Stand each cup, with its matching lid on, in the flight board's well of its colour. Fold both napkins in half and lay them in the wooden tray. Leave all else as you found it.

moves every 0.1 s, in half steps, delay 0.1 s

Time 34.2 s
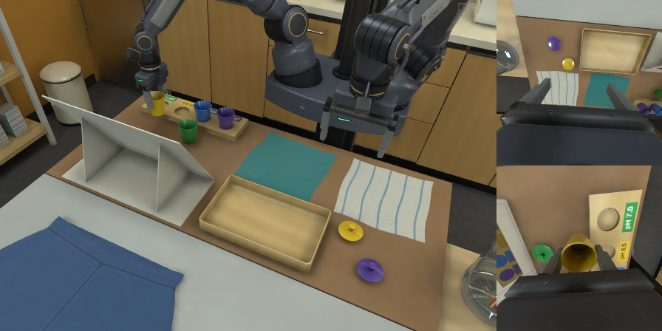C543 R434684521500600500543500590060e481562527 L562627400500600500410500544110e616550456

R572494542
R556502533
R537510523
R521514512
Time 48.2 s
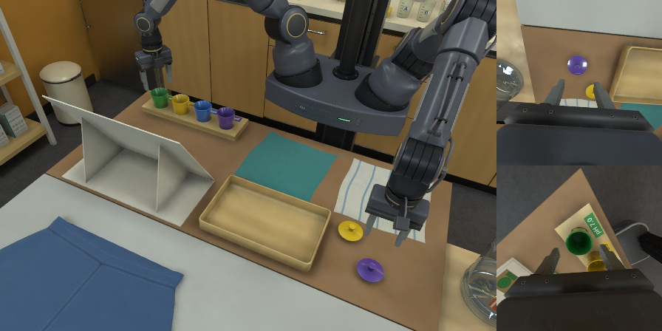C543 R431680541500600500582500557078e481561532 L585674375500600501410500543049e616572432

L505540497
L502528500
L502512502
hold
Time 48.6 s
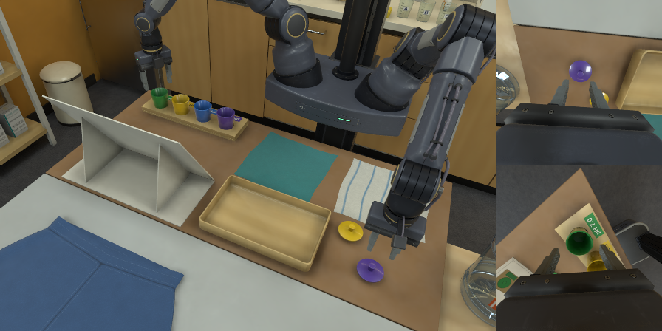C543 R431680541500600500582500557078e481561533 L586684374500600501410500543040e615577429

L502498502
hold
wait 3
L504498501
hold
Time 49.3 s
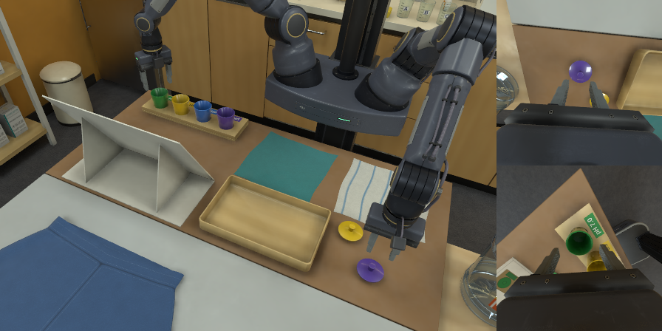C543 R431680541500600500582500557078e481561532 L586684374500600500410500543040e615577429

L502498502
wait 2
L503520504
L501544504
L500562502
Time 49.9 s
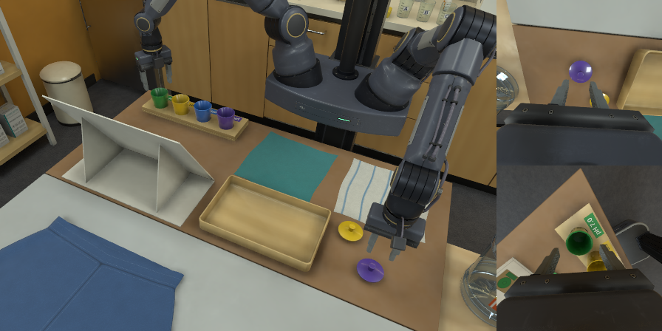C543 R431680541500600500582500557078e481561532 L587686374500600500410500543040e615578428

L500568502
L501556504
L501538504
L500518502
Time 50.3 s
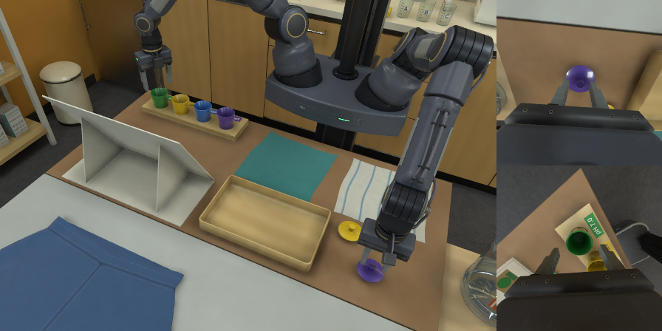C543 R431680541500600500582500557078e481561532 L586699374500600501410500543040e613586424

hold
hold
L502498500498500500460
hold
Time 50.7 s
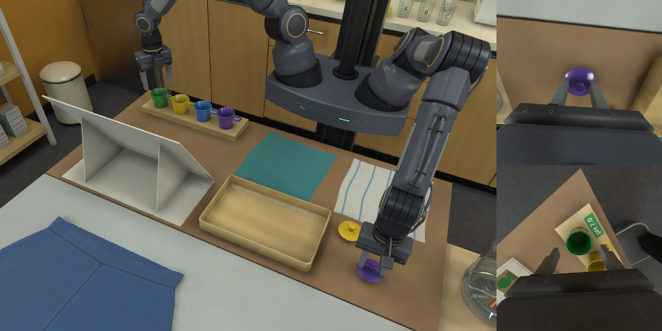C543 R431680541500600500582500557078e481561533 L586702374500600500410500543040e612587424

L502498502
hold
hold
hold
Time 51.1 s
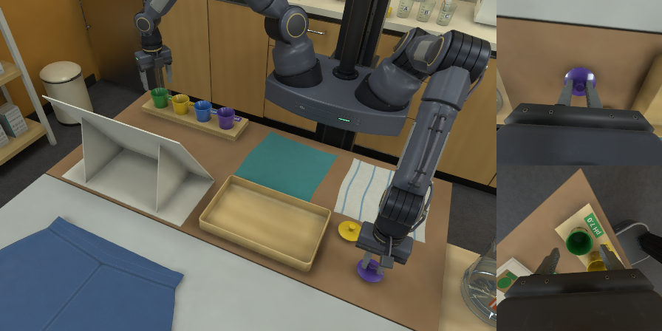C543 R431680541500600500582500557078e481561532 L586702374500600500410500543018e612587424

hold
hold
L502480502
L499462506
L485452526
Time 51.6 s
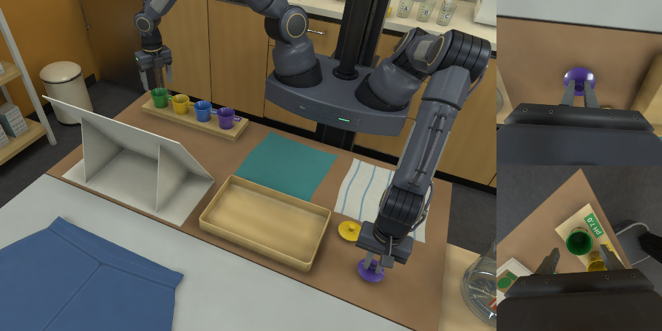C543 R431680541500600500582500557078e481561532 L586700374500600500410500543017e612586424

L469450547
L457454568
L449462580
L445468587
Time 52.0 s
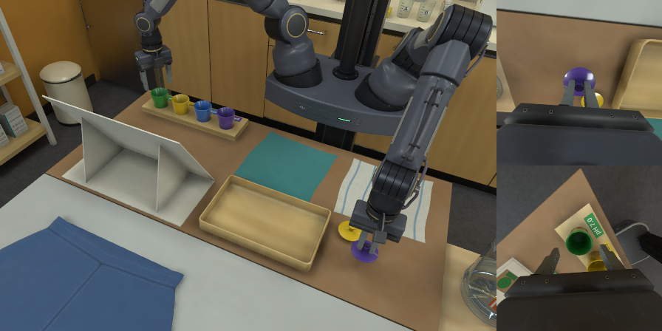C543 R431680541500600500582500557078e481561533 L580690384500600499410500543017e610576431

L445472589
L445476589502500502500
L445480587
L445484589
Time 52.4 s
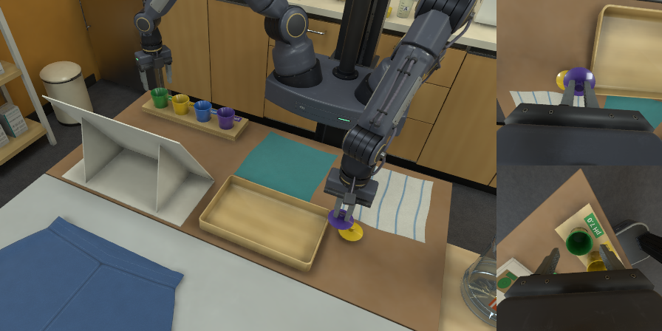C543 R431680541500600500582500557078e481561532 L566684405500600500410500543017e602565443

L443486589
L443488589
L445492587
L443494587
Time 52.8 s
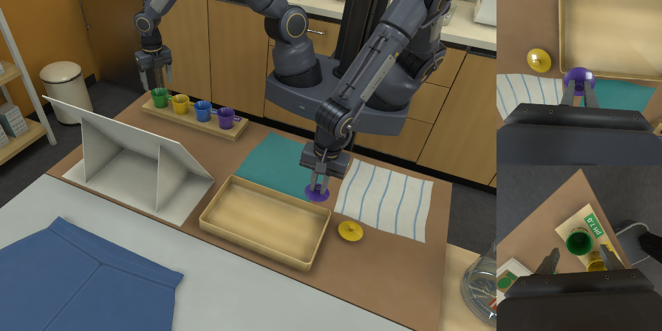C543 R431680541500600500582500557078e481561532 L553681425500600500410500543017e593561453

L443496587
L443496589
L441496590
L443494587
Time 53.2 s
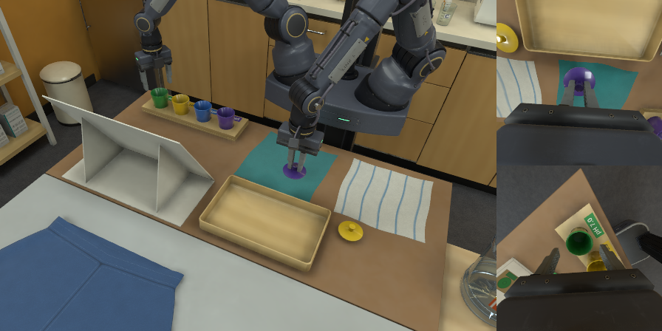C543 R431680541500600500582500557078e481561532 L541680442500600500410500543017e586560462

L441490590
L442490586
L441488588
L443488587
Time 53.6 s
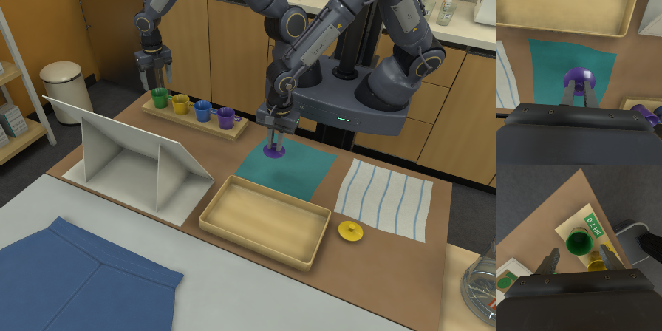C543 R431680541500600500582500557078e481561532 L526679464500600500410500543017e575561477

L443488587
L443488587
L442488586
L442490586
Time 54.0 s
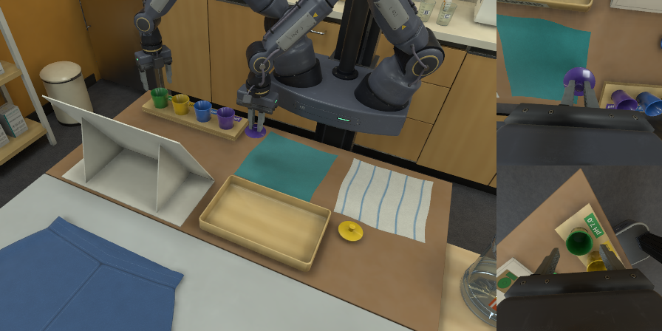C543 R431680541500600500582500557078e481561532 L513676483500600500410500543017e569564489

L442490586
L444492585
L449494578
L456498564
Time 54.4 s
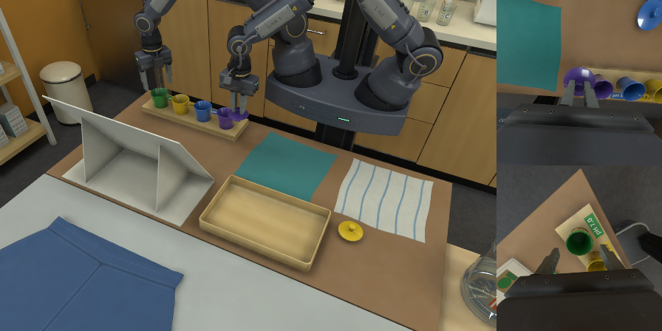C543 R431680541500600500582500557078e481561532 L501675499500600500410500543017e564569497

L464502554
L479506537
L488508523
L496506511
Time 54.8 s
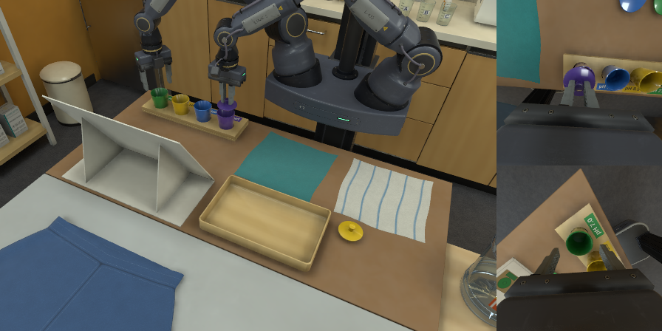C543 R431680541500600500582500557078e481561532 L493676511500600500410500543017e559575504

hold
hold
hold
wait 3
L502510500
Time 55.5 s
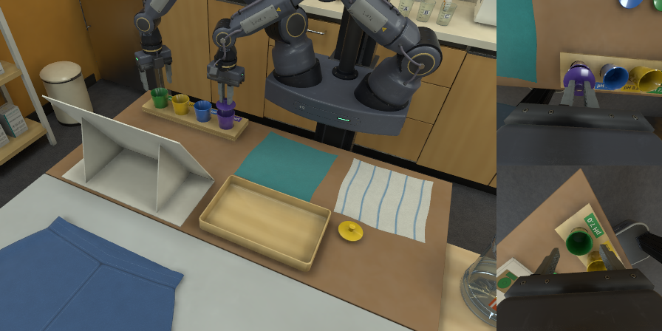C543 R431680541500600500582500557078e481561532 L492677512500600500410499543017e559576505

L502524502
L504526501
L504520501
L502518502
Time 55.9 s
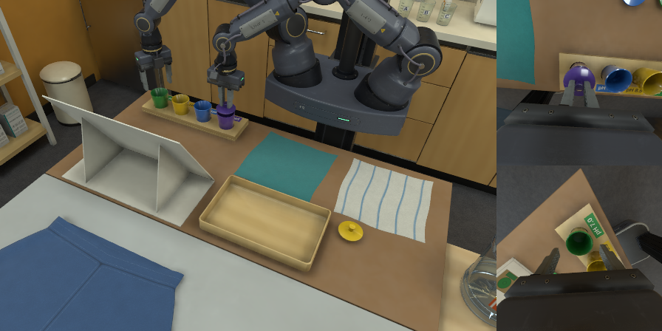C543 R431680541500600500582500557078e481561532 L492681513500600500410499543017e557579505

L502516502
L502508500
hold
hold
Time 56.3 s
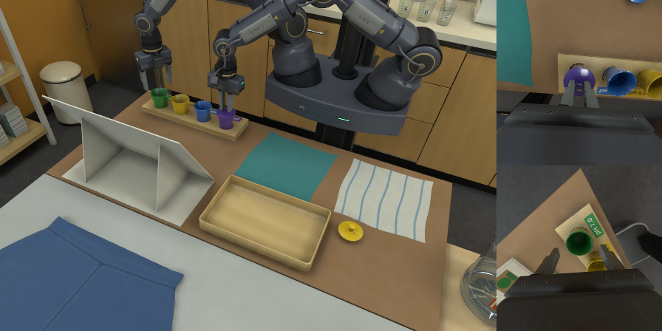C543 R431680541500600500582500557078e481561532 L492684512500600500410500543017e556580505

hold
L502500502500500500515
hold
hold
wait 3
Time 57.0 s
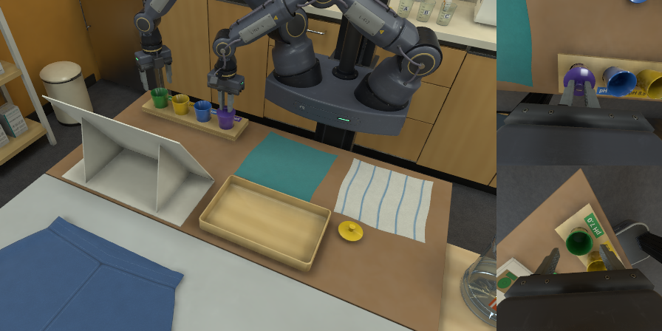C543 R431680541500600500582500557078e481561532 L492684513500600500410500543032e556580505

hold
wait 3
R507490484 L502480500
R513484465 L504462499
R522488440 L513460493
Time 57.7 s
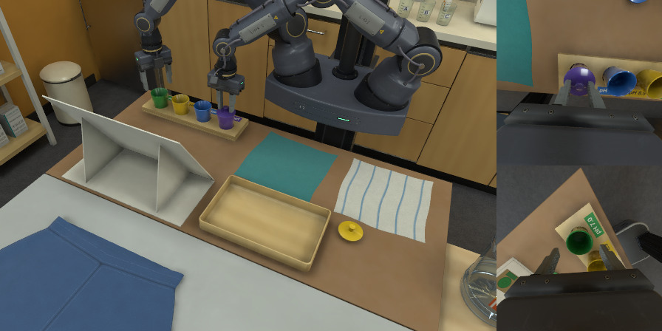C543 R431679539500600499582500557078e481561532 L492683512500600500410500543032e557580505

R526496419502500502491 L523468483
R528502417 L542482465
R528506419500500500484 L559494449
R523506434 L559504451
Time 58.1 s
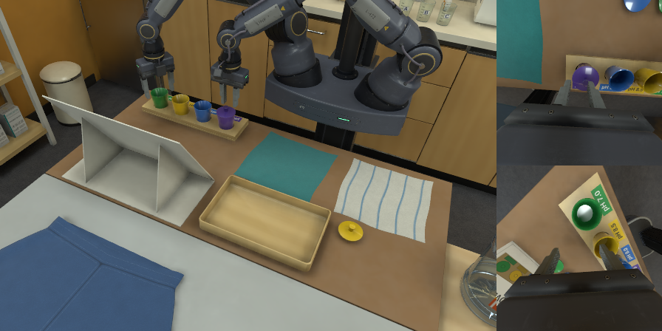C543 R436679524500600501582500557078e486559524 L497676508500600500410500543032e561572503

R518506447500500500491 L551506459
R517504452 L545502462
R518498449498500500488 L541498463
R523496432 L554498454
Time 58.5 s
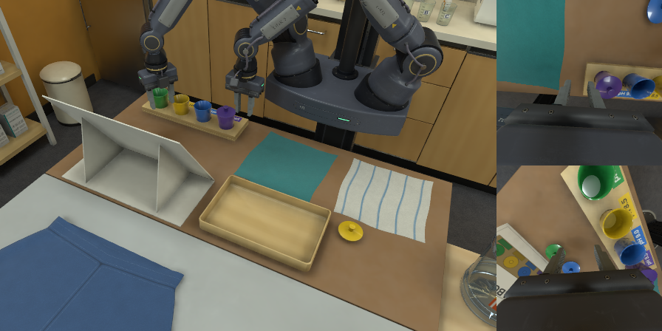C543 R440680510500600501582500557057e488559518 L508677498500600501410499543032e566566496

R528496419500500500495 L562498446
R529498412 L561502449
R526504419 L549510459
R523510434 L532516475
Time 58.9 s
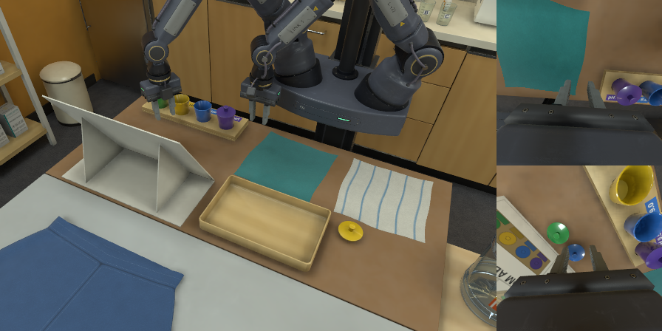C543 R445680491500600501582500557040e493561506 L521678486499600501410499543032e573560488

R518512449 L518516488
R512514469 L509510496
R507514484
R505508495
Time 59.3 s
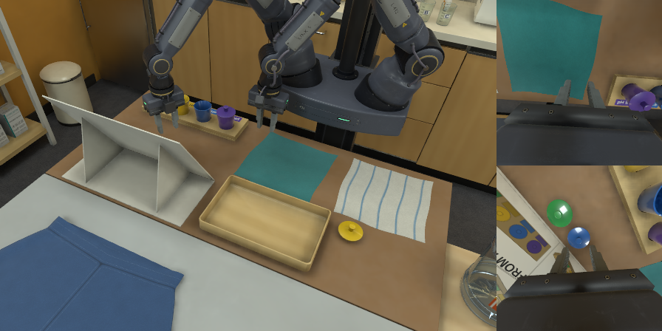C543 R448683481500600500582500557040e493564501 L524681483500600500410500543032e573560487

R504502499
hold
hold
hold
R502520500
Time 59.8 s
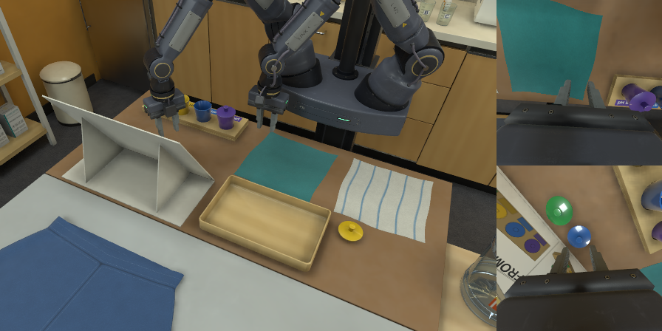C543 R448684481500600500582500557040e493564501 L524681483500600500410500543032e573560487

R502542500
R502560502
R502566502
R502556502
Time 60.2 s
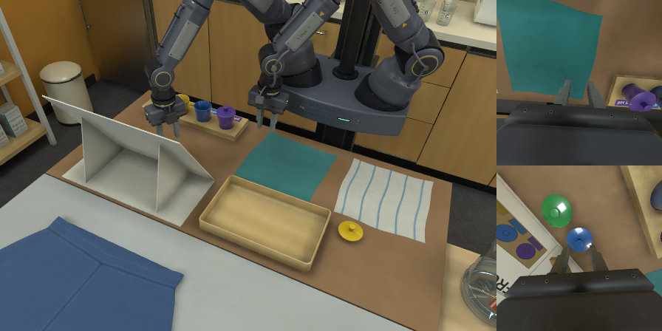C543 R448693481500600500582500557040e490569498 L524681483500600500410500543032e573560487

R502532502
R502516502
hold
hold
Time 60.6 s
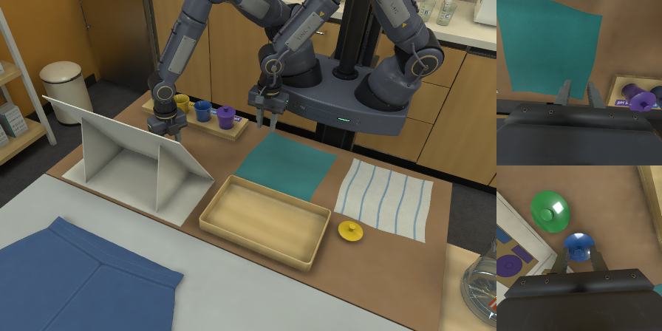C543 R448702481500600500582500557040e486575495 L524681484500600500410500543032e573560487

R502496502500500500460 L502500500
hold
hold
L502498502
hold
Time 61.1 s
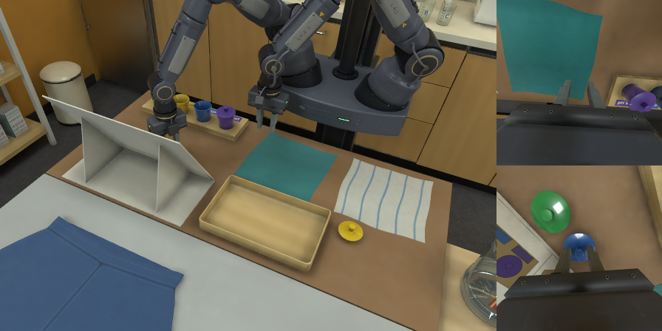C543 R448702481500600500582500557023e486575495 L524681483500600500410500543032e573560487

hold
hold
hold
R504478501
R505456505
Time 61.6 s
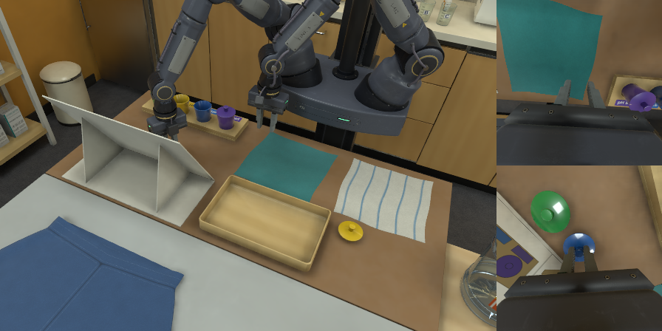C543 R449701481500600500582500557016e486575495 L524681483500600500410500543032e573560487

R515440521
R525432542
R535436562
R540446573
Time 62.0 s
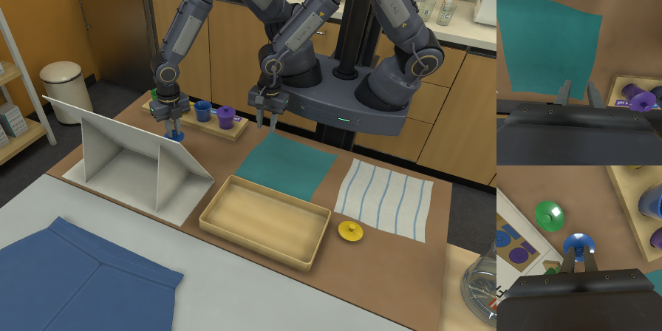C543 R453687489500600500582500557016e493562504 L524681483500600500410500543032e573560487

R539456570
R535462560500500500500
R532464557
R532468557
